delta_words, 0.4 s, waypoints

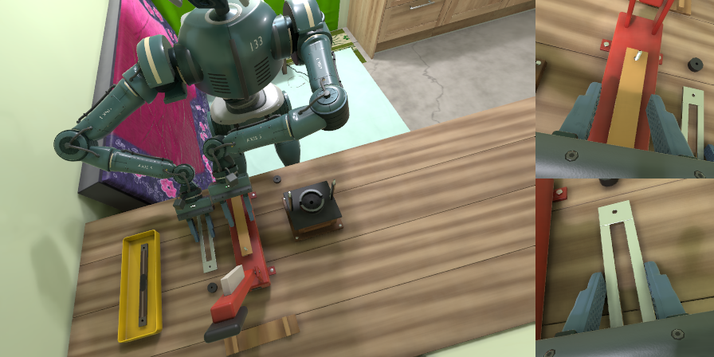R -309 787 274, 19 64 -75, -97 -1 -25, 41. L -167 683 282, 18 71 -68, -97 0 -26, 48. Base. Camera 803, -11 85 51, 99 13 0

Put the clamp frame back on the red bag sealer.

R right 3 up 21 tipaway 0 close 9 L right 30 up 7 away 56 tipaway 18 ccw 12 tipleft 7 B500500500
